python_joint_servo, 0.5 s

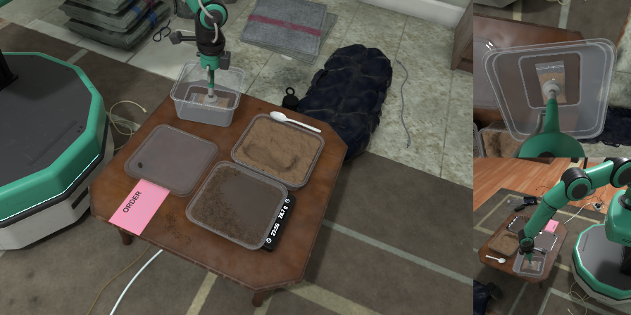R joints -36 67 23 55 -1 33 24, 482 304 261, 3 1 -100, -23 97 0, 40. Torso joints 299. Camera 817 -417 986, -20 61 -77, 91 40 8
arm.servo_j([-0.630, 1.165, 0.403, 0.964, -0.020, 0.579, 0.417])
arm.gripper.move(0.040)
torso.move(0.299)

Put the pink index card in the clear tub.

arm.servo_j([-0.621, 0.967, 0.427, 1.100, -0.018, 0.616, 0.406])
